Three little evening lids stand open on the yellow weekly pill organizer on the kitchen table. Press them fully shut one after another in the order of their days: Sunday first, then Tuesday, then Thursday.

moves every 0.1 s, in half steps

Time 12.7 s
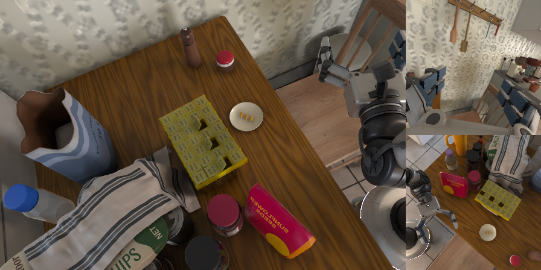C563 R562618353503507600600498497120e592538293

R500500500500500500460
R497502499497500499460
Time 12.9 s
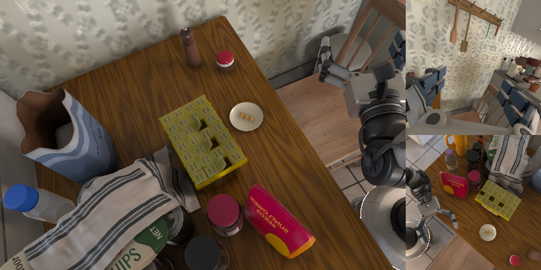C563 R562618353503507600600498497118e592538293

R492508497492500497460
R482514496485498492460
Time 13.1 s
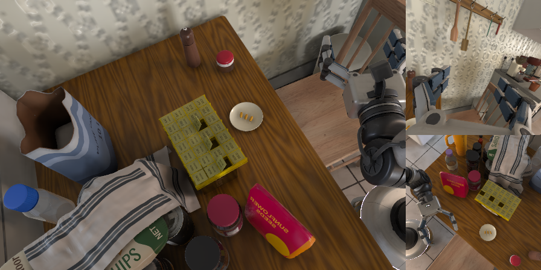C563 R561619353503510599600497497104e592538293

R474522493476496488460
R469526491469494484460
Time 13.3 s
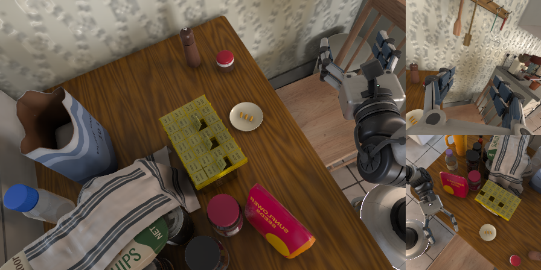C563 R558621352502518598600492499085e593537293

R465530489465492484460
R464530487464490483460
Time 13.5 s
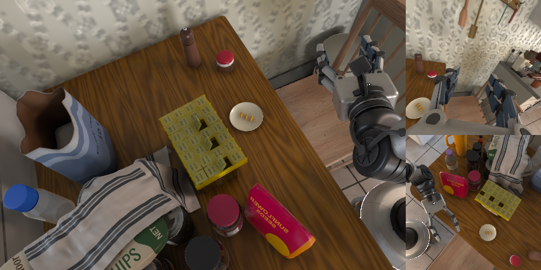C563 R555624351501530595599487503066e594534294

R464530487465486484460
R464530487465484484460
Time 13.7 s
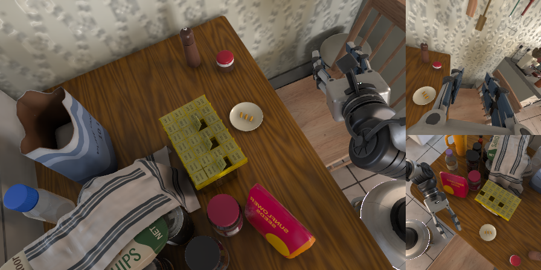C563 R552627349499540591598482510048e596533295

R463528485465482484460
R463528485468480485460
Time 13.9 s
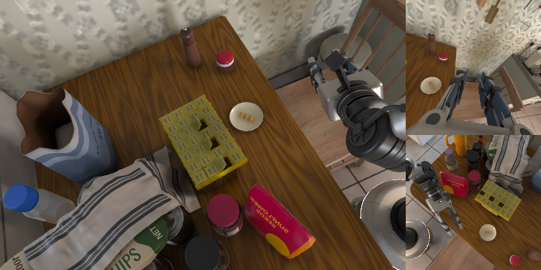C563 R548630348496551586596478518030e598531297

R465528484468478485466
R467526483469476487500
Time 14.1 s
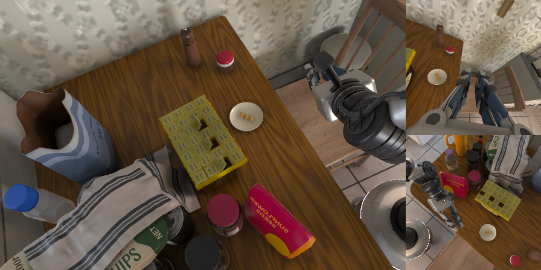C563 R545633346492560580593476527012e599529298

R466524482471474488500
R466524482472472490500
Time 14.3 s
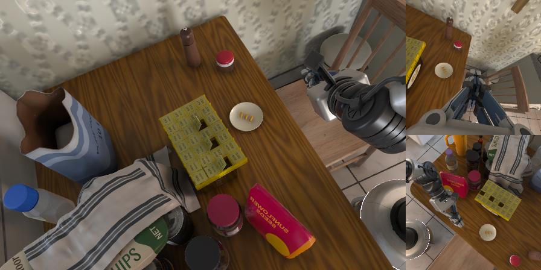C563 R541635345488567573589475537000e600528300

R465524480472470490500
R468524481473468491500
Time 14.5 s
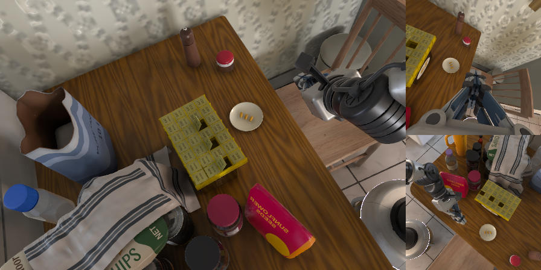C563 R538638343484574565584476548000e601527301

R468524481476466492500
R468522478477466494500
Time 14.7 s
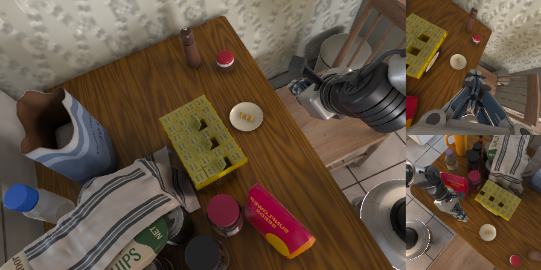C563 R535640341479580557577478559000e602527303

R468520478478466496500
R468518478479464498500
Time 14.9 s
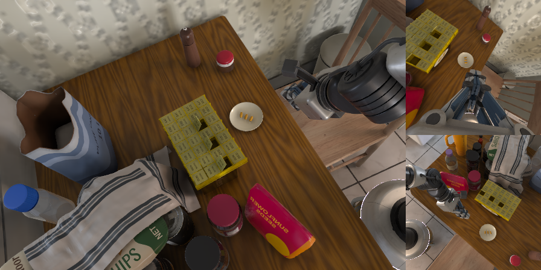C563 R532642339474584548570482569000e602526305

R468518478482464500500
R469518475483462502500
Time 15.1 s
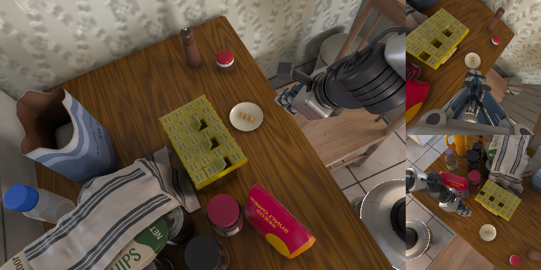C563 R529644337469586540561486578000e602526307

R470518473484462504500
R471516474485460506500
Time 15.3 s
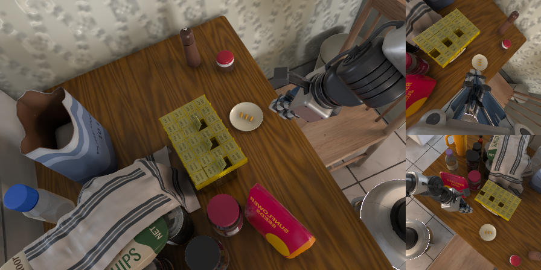C563 R526645334463588531550491586000e602526308

R471516474488460506500
R473516474488462508500
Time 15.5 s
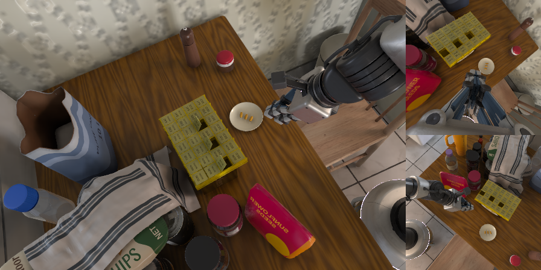C563 R523647331458588522538496592000e602527310

R473514474490462512500
R474512471491462514500
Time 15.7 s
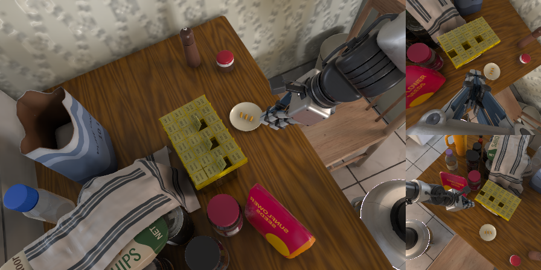C563 R520648329452587513526500596000e601528312

R475512470494462514500
R475512468497462515500
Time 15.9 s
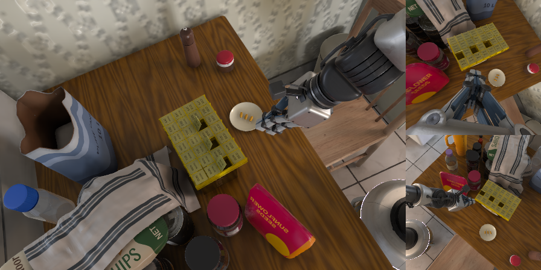C563 R518649326447585505514503599000e600529313

R474510471498464519500
R476508472500464522500
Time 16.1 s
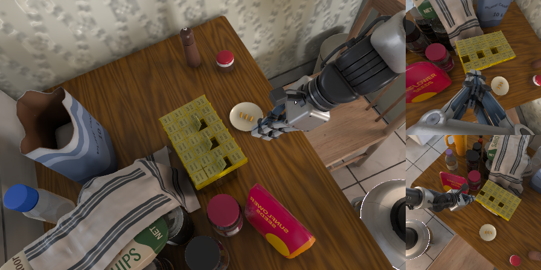C563 R515650323442581498502504600000e599530315

R477506469500464522500
R480506470502468521500
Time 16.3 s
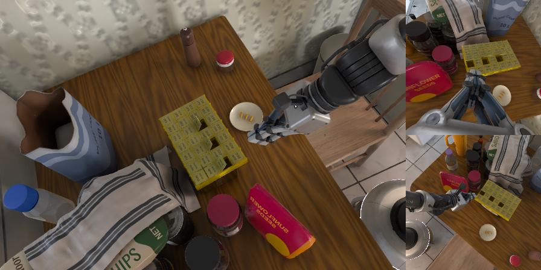C563 R513651320436577491490503599000e598532316

R483504475503474519500
R489502483503482514500
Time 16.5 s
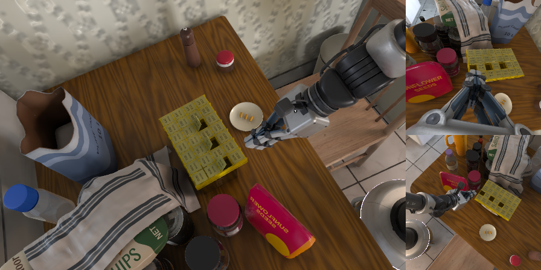C563 R511651318433573487481501598000e596534317

R494502489500488509500
R496502493500494504500
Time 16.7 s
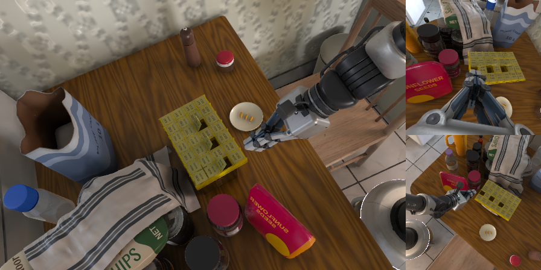C563 R511651317431571484478500598000e596535317

hold
R499500498
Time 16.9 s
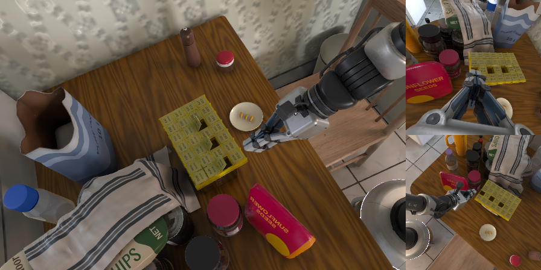C563 R511651316431571484478500597000e595535318

hold
hold
R483502498
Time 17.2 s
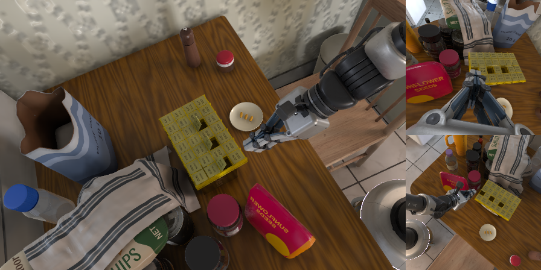C563 R511651316431571484478500597000e595535317

R465504493
R443510489
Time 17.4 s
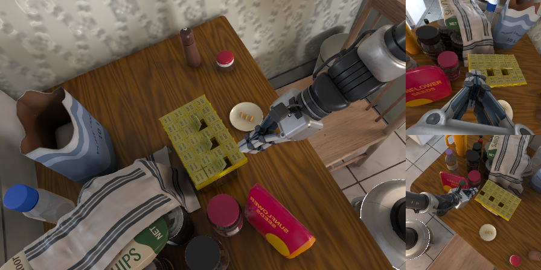C563 R507652316431571484478500597000e594536317

R430512487
R423514486
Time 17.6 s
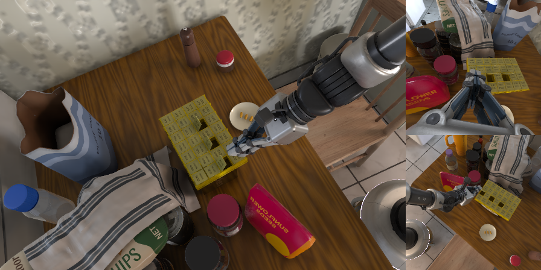C563 R500653314431571484478500597000e591540316

R423516486
R430520491
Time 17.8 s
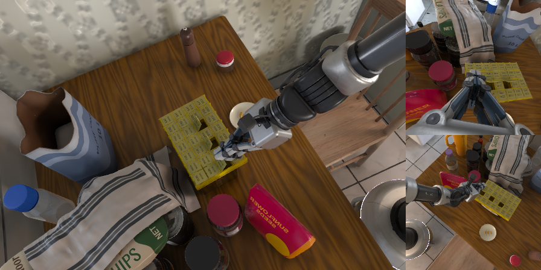C563 R492655313431571484478500597000e588544315

R445524494
R473528500
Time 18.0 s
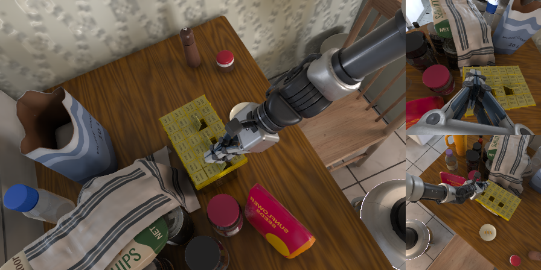C563 R487657312431571484478500597000e585549315

R501532506
R523534513
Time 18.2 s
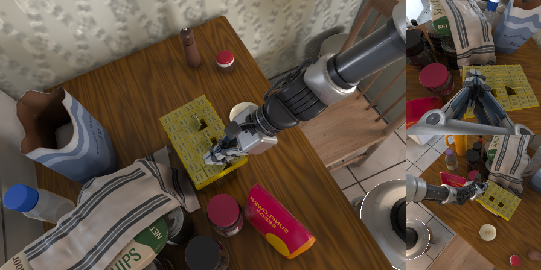C563 R488661313431571484478500597000e584551315

R529532517
R525530514
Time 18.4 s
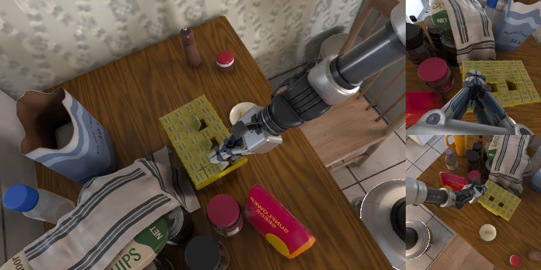C563 R491664315431571484478500597000e583552316

R516524510
R507522505
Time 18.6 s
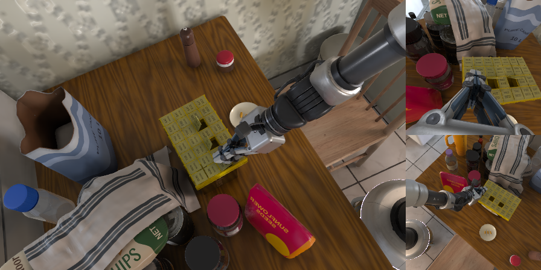C563 R492666316431571484478500597000e583553317

R503522501
R502522499
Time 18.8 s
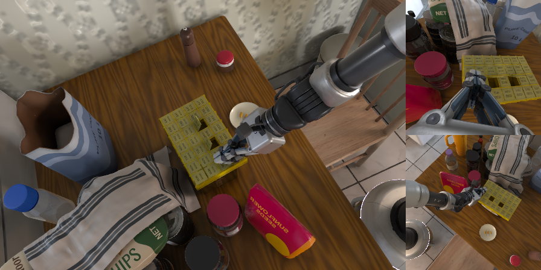C563 R492667316431570484478500597000e582554317

R502522499
R502524499
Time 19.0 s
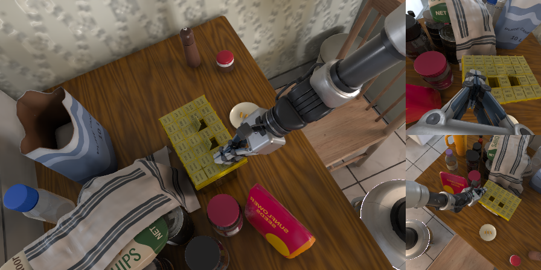C563 R493668316430570484478500598000e582555317

hold
hold
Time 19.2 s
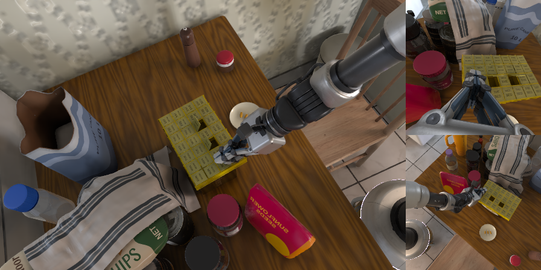C563 R492668316430570484478500598000e582555318

hold
R503520496
R503522496
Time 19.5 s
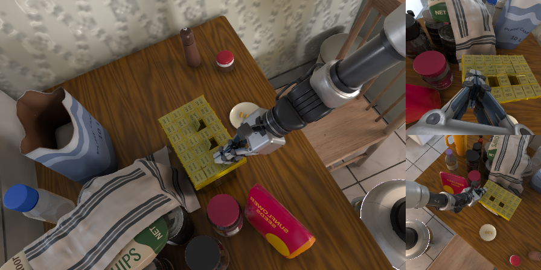C563 R492668316430570484478500598000e582555318

R504528495
R505536497
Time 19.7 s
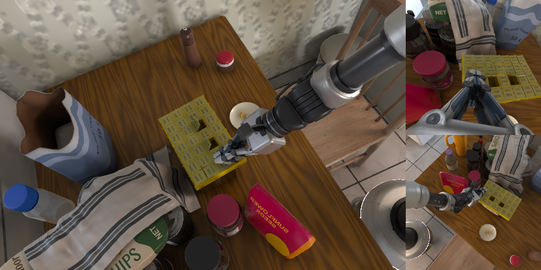C563 R492668316430569484478500598000e582555318

R505544497
R505548497500500496500
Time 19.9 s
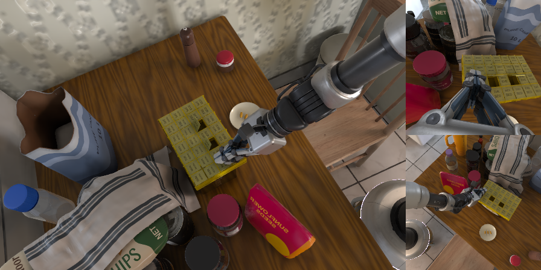C563 R493669316429569484478500598000e582556318

R505552497
R505550497
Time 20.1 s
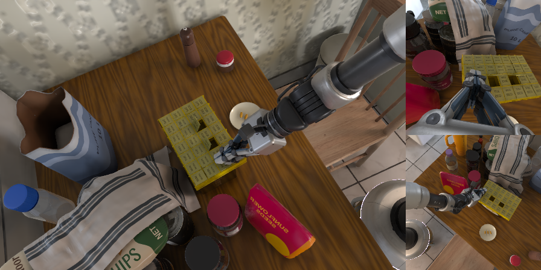C563 R493669316429568484478499598000e581556318

hold
hold
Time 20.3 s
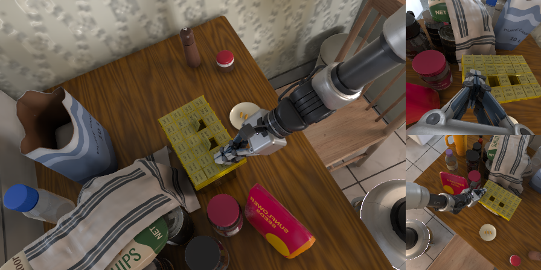C563 R493669316429568484478499598000e581557318

R504512498
R496474502
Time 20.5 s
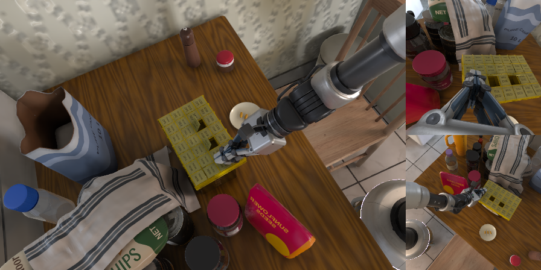C563 R493668316430570484478500598000e582556318

R478446514500502496500
R452428529
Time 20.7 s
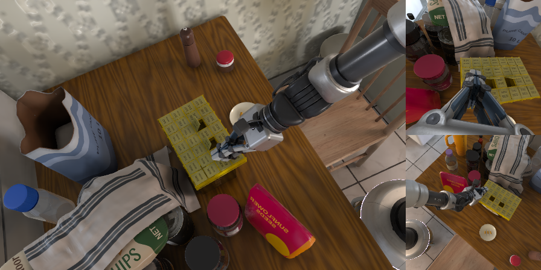C563 R490663317431570485479500598000e583553318

R429448546500502504500
R422482554499502503500
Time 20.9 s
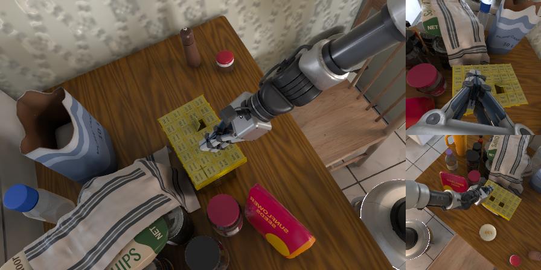C563 R483658322430569485479500598000e584553319

R450512546499502503500
R487526536
